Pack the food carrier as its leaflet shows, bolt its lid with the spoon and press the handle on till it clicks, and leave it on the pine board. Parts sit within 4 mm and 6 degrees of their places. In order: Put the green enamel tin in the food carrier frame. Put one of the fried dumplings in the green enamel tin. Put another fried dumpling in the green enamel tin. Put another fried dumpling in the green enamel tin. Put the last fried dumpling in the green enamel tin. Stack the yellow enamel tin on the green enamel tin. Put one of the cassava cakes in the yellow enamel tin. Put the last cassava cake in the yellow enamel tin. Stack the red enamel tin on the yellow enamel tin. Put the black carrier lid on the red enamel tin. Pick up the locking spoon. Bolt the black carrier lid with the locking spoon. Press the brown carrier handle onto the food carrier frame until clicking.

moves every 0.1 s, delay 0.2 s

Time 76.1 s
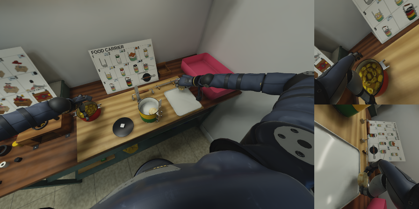C556 R545634380504584554403491521041t516518624i523575625m507573625r490542558l478541553e618557303 L396637332500600500541500409096t515534608i521372609m504372610r488371606l470376585e369557243 E481556

R464472488500483500500 L501504498t500490507i500513509m500513509r500512509l501511509
R461470487499481500500 L501502498t501493504i500500499m500501501r500511507l500511508
R461469487499480500500 L501503497499500500500t501498502i500506503m500503500r500506504l500504503
R460469487500480500500 Lt500493502i500514505m500507500r500504501
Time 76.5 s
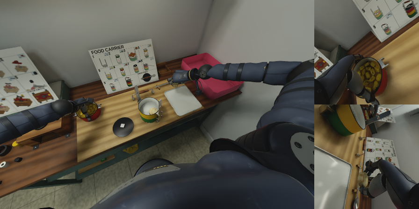C556 R530621376491584554400492497040t516518624i523574625m507573625r490542558l478541553e615549307 L395639332500600501541501409096t515525616i521380617m504382620r488385617l472390598e370559243 E481556

R463473484500481501500t499505500 Lt500479507i499522508m500513503r501507502
R466480480500481501500 Lt501470508i499525508m500514503r501507502
R471490474500481500500 Lt500472508
R475500469499481500500t500507499i500495500m500498500e490503509 Lt500466507i499527508m500517505l500504503
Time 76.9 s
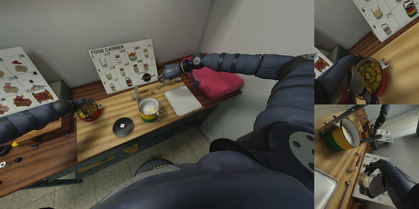C556 R514609369476584549405491469040t515518624i523574625m507573625r490542558l478541553e611549312 L396639331500600501541501409096t515520618i521385618m504385620r487389619l472392600e370559242 E481556

R478506465499481500500e490505508
R478508464500481500500e490506508 Lm501517504
R479509463500481500500e489509508 Lt499466506
R479510463499481500500e487510509
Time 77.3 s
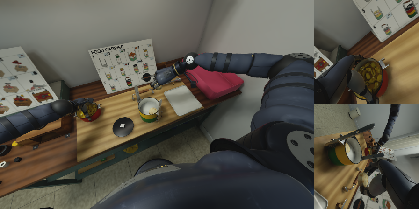C556 R502609355464584540418492443039t514519625i524574626m507573625r490542558l478541553e606551316 L395639331500600501541501409096t516520619i521386619m503386622r487389619l472396602e370559242 E481556

R479509465499481501500e485509510
R480509466500482501500e483506511 Lt497467506
R484507473500486500500e486504509 L501503498
R489504482500490500500e490504506
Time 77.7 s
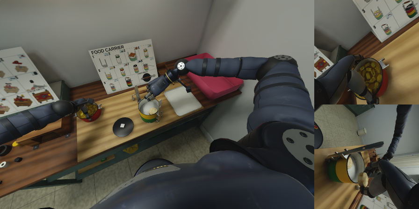C556 R493614339454584528437491423039t514519624i524574626m507573625r490542558l478541553e600554320 L396639331500600502541502409096t516519619i521385619m504386621r487389619l472396603e370559243 E481556

R494503490
R498501496499498500500
Lt497468506r502505502
hold
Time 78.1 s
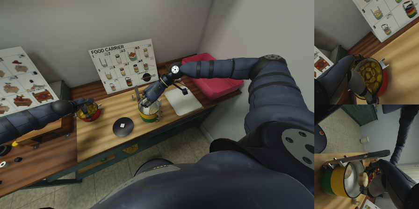C556 R489615332451584522447491416039t514519624i524574626m507572625r490542558l478541553e596556323 L396639331500600502541502409096t516519619i521385619m504386621r487389619l472396603e370559243 E481556

hold
R499504501 Lt496468506r502507502
R498510501 L500501498
R496517501 L500496499
R495522501t502506499m500497499 L500489499e499491500
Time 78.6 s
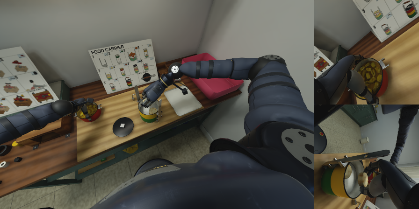C556 R489616332451584521447491415039t514519624i524573626m507572625r490542558l478541553e596556323 L396639331500600502541501409096t515519619i522385619m504386621r488389619l472396603e370559243 E481556

R494523502501501499500 L500479499
R495521502t501505499 L501471500
R497515500500500500500t500503500i500498500m500499500 L501468500
R499509500t499500500i500501500m500501500 L501469500
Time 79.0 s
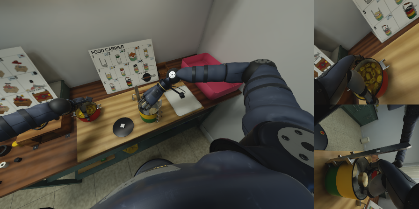C556 R487625333451585522447491416039t515519624i524573626m507572625r490542558l478541553e593561324 L396635330500600500541500409096t514520619i522386620m504387622r488390620l472396603e369556241 E481556

R499504500t499498500i500502500m500503500 L500475500
Rt499497500i500503500m500504500 L500482500
R500500500i500503500m500504500 L500490500
Rt500498500 Lt499467506i497525507
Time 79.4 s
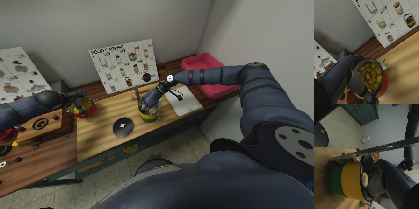C556 R485629333451585522447491416041t515518624i524575626m507573625r490542558l478541553e591564324 L396623331500600500541500409096t514520619i522386620m504387622r488390620l472396603e368552239 E481556

Ri500502500m500502500r500500502l500500501
Rt501500500i500501500r500498503l501498503 L501498500
hold
Rr500500502l500499502
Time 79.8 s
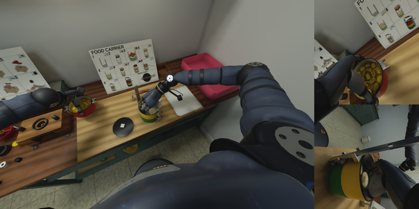C556 R485629333451585522447491416047t515515624i524578626m507577625r490542559l478541553e591564324 L396621331500600500541500409096t514520619i522386620m504387622r488390620l472396603e368551239 E481556

hold
R501497499t500501500 L505497498500502500500
R502493499 L513493496500504501500e500495501
R505484498 L525487493500507501500e500492502
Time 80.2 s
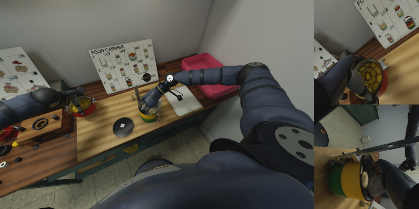C556 R485629333451585522447491416048t515515625i524579626m507577625r490541562l478539556e591564324 L396621331500600500541500409096t515519619i522385619m504386622r488389620l472396603e368551239 E481556

R508474497e512484497 L538482489501511501500e500493502
R511470500499504500500r500500502l501500501e515481495 L546479487501514501500e500494505
R513470505498507499500i500499500l501500502e515481494 L549477486501515501500e501492508
R515476512496511498500r500500502 L550478485500515501500e504490511
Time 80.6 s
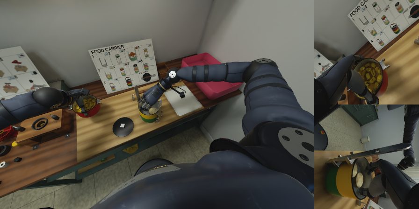C556 R488621333451584522446491416047t515516625i524578626m507577625r490541562l478539556e594560324 L408615327499600501529501404096t515519619i522385619m504386622r488389620l472396603e368549239 E481556

R515481518494515498500t500498500i500501500m500502501r500500502l500500502 L550478486500515501500t497469505i498528507m501518503r502507502
R515487521494517498500 L550478486500515501500
R516491522494518497500 L550478486500515501500
R516496523494518497500m500501500r500499501 L550477486500515500500e510487522
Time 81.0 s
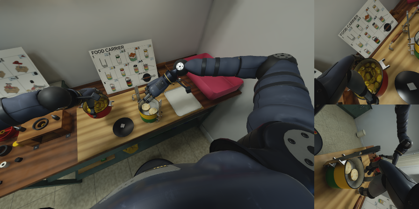C556 R494612339458587525432487428048t515515625i524578626m507578625r490541565l478539559e600554321 L429607321498600502507502400096t515519619i522385619m504386622r488389620l472396603e370546244 E481556

R516501523494518497500 L550477486501515500500e514485525
R515506522494518497500 L550477486501515501500e515486527
R515508522495518498500 L550478485500515501500e518486529
R516509523495518498500 L550478486500515501500e521482530
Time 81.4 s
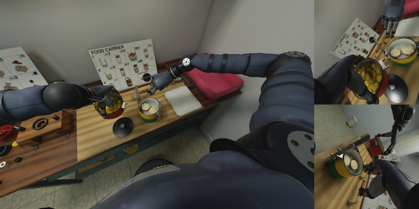C556 R501611349469591526415485450050t515514625i524579626m507580626r490540566l478539559e604550318 L451597315497600504484503401096t515519620i522385619m504386622r488389620l472396603e374540253 E481556

R516509522494518497500 L549478487501515501500t496470505r502508502e526481530
R516509522494518497500 L547480493501515500500e527484528
R515508523494518497500 L543484503500514500500e528488527
R515509523495518497500 L536489520500512500500e527493525
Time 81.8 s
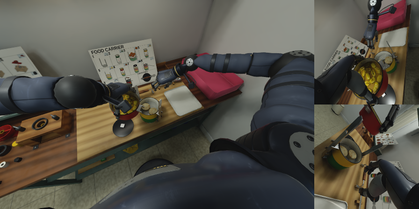C556 R508615358479595525404485476050t515514625i524579626m507580626r490540566l478539559e606549317 L472588310496600505463503407096t515519620i522385619m504386622r488389620l472396603e383533266 E481556

R515509523495518497500 L530493535501511500500e524498522
R515509523494517497500 L524498540501510500500e524503520
R515508524494518498500 L519503536501508500500e520507517
R516509523495518498500 L512506525500505500500e514508512
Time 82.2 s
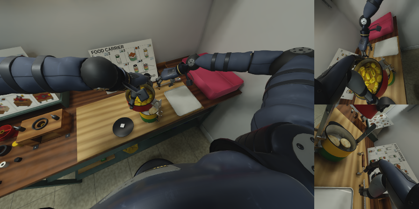C556 R515619368490597521401489503050t515514625i524579626m507580626r490540566l478539559e605547317 L487585320496600506446503416096t515519619i522385619m504386622r488389620l472396603e395530277 E481556

R516508522495518497500 L505506513e507505506
R510505515496512498500 L501503504
R504502506498505499500 L499500501501500500500t496471505i497528507m502518503
L499499500501500500500
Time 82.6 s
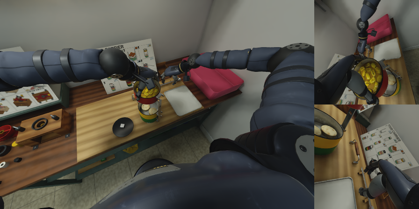C556 R522623378497599514405493529050t515514625i524579626m507580626r490540566l478539559e603545318 L492587329496600506441503419096t515519619i522385619m504386622r488389620l472396603e401532283 E481556

hold
L500499499
R504502506499505499500 L500501499501500501500
R510506516496513498500 L499503499503501502500
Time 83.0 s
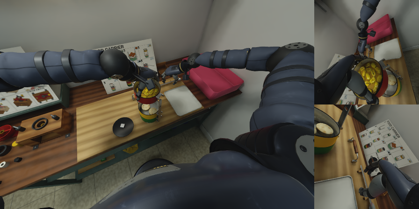C556 R523623378498599513405494531050t515514625i524579626m507580626r490540566l478539559e602545319 L492587329496600507441503419096t515519619i522385619m504386622r488389620l472396603e401533283 E481556

R515508522494517497500 L499506498503501502500
R516509524494518497500 L499509499502500502500
R516509524495518497500 L501509499
R516509524495518497500 L503506498
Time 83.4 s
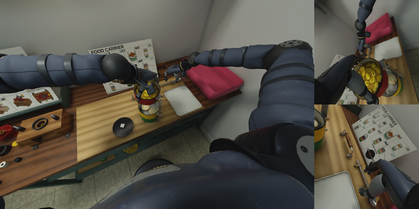C556 R528626385503600506413499549050t515514625i524579626m507580626r490540566l478539559e600544321 L491590329494599510440504420096t515519619i522385619m504386622r488389620l472396603e401533283 E481556

R516509523494518497500 L503505497
R516509523494518497500 L502506497
R516509524495518498500 L501510498499500500500t496472505m501519503r502509502
R517509523495518497500e486511508 L501513499499501499500
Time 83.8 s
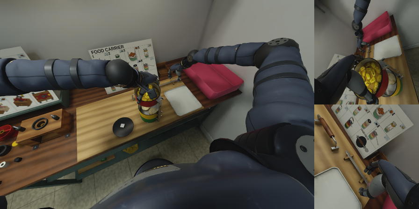C556 R535630395507600496429508570050t515514625i524579626m507580626r490540566l478539559e594544325 L492593329493599510441504420096t514519619i521385619m505386622r488389620l472396603e402535284 E481556

R517508522495517497500 L501515499498501496500
R516508522495516497500 L499517500496500494500
R512506518496513498500 L498521501495500493500t497472506m501518503r503507502e492517496
R508504512497509499500 L498524501495500494500e494519497
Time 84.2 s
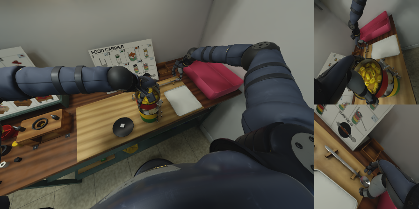C556 R542634405508599486450517585050t515514625i524579626m507580626r490540566l478539559e587548328 L492599328497600508440504420096t514520619i521385619m504386622r488390619l472396603e401540284 E481556

R504502505499505499500 L499522500497500496500e497517498
L500519499t498472506i498524506m501516502r502507502e499513499
R500500499 L500514499t498487505i499510504m500507502r501503501e500508500
R500499500500500500500 L500508500t500499500i500499500m500499500r500499500
